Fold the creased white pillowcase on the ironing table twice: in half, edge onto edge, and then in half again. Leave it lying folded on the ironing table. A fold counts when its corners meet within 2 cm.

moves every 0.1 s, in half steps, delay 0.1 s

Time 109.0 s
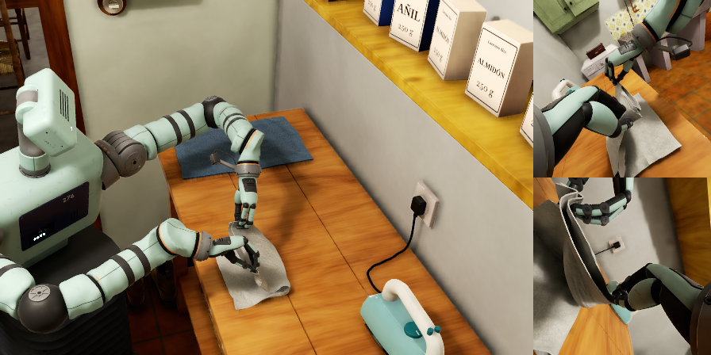C537 R501736492559579485579447531000t511537604i518545606m504543605e401716440 L492734528474594481462508592002t514465602i517451605m504451605e471714624

R500404502 L494418500483494527500
R494402500 L484420498483494527500
R484404498e494438507 L476424496482494524500
R476406496e485438500 L470424495481494526500
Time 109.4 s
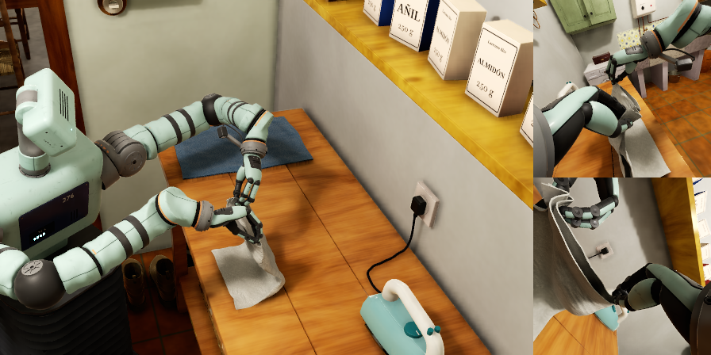C537 R501715492559579485579447531000t511537604i518545606m504543605e402703443 L491717527456584467456512589002t514465602i517451605m504451605e471711624

R467408494 L463428491483494527500
R459414490 L457434489483494527500
R454422486 L451442488481494526500
R448430485 L451450488481494526500
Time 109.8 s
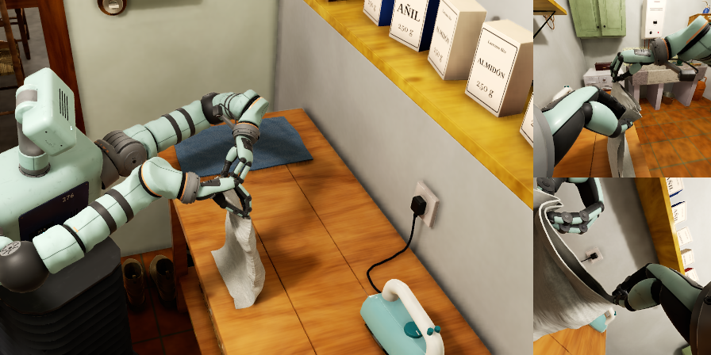C537 R494696490559579485579447531000t511537604i518545606m504543605e397690441 L482701525443568454449514585002t514465602i517451605m504451605e471710624

R446442485 L453458488481494528500
R448454485t503509497i499492497m500497499 L453464488481494528500
R454464486t503511496i499490496m500497498 L459472490483494527500
R462472488t503509497i499492497 L467480492484494525500
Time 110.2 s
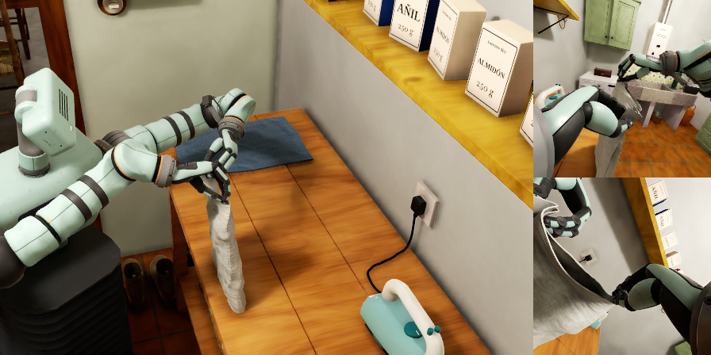C537 R483684487559579485579447531000t511537604i518545606m504543605e389683436 L472692521433548443442514580002t514465602i517450605m504451605e470714625

R471484491t503507497m500498499 L476488496484496521500
R481490495 L484494498488498516500
L492494500494498509500
hold
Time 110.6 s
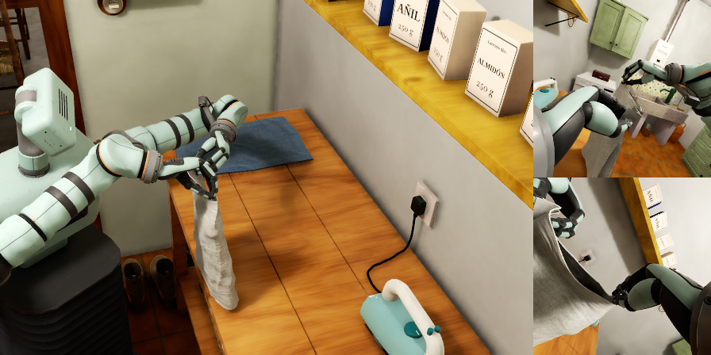C537 R478681485559579485579447531000t511537604i518545606m503543605e385680433 L468690520429532437438513577002t514465602i517450605m504451605e470720626

hold
L496498499
hold
hold
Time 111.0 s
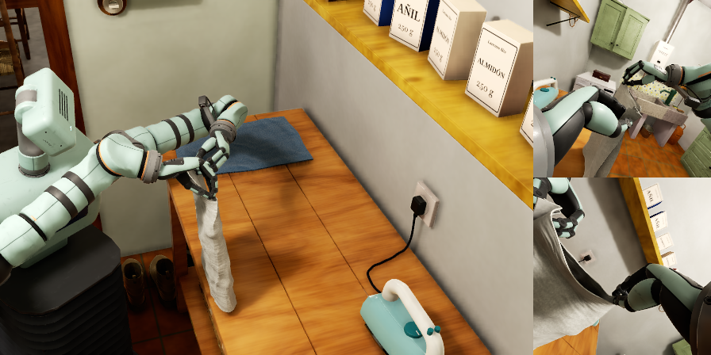C537 R478681485559579485579447531000t511537604i518544606m503542605e385680433 L468690520429531437437513577002t514465602i517450605m504451605e469720626

L496496501
hold
hold
hold
